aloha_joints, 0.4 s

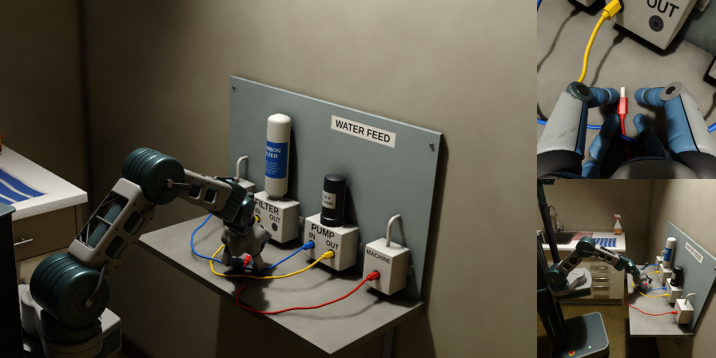R joints 125 -107 39 88 -22 17 114, 551 -197 879, 62 18 -77, -32 -83 -46, 38, tips 0 -29 157, 29 0 157, 0 28 157, -28 0 157. Torso joints 525. Base. Camera -915 -981 1698, 84 42 -34, 46 -89 4
[2.183, -1.870, 0.675, 1.538, -0.389, 0.299, 1.996, 0.24, 0.000, -0.029, 0.157, 0.029, 0.000, 0.157, 0.000, 0.028, 0.157, -0.028, 0.000, 0.157, 0.525, 0.000, 0.000, 0.000]

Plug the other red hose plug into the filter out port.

[2.182, -1.876, 0.679, 1.547, -0.385, 0.287, 1.999, 0.26, 0.000, -0.029, 0.158, 0.029, 0.000, 0.158, 0.000, 0.031, 0.158, -0.030, 0.000, 0.158, 0.525, 0.000, 0.000, 0.000]
